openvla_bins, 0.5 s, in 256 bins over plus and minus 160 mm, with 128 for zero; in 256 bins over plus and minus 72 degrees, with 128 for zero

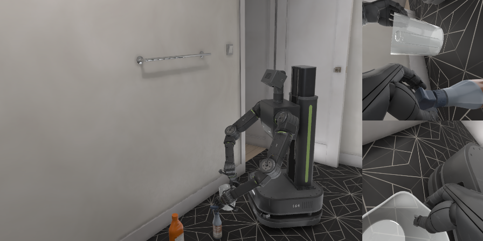R 367 504 1944, -13 99 4, 64 6 77, 0, tips 13 37 104, 18 46 106, 5 45 104, -10 40 102, -24 41 92. L 232 572 1748, -50 79 36, -26 27 -93, 40, tips 13 -13 104, 17 -65 105, 4 -66 105, -10 -66 103, -23 -68 92. Camera 1222, -6 -96 -26

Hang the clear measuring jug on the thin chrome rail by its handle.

128 128 128 128 128 128 1 128 128 128 128 128 128 128 128 128 128 128 128 128 128 128 128 128 128 128 128 128 9 129 114 125 128 138 126 128 135 127 128 137 127 128 137 128
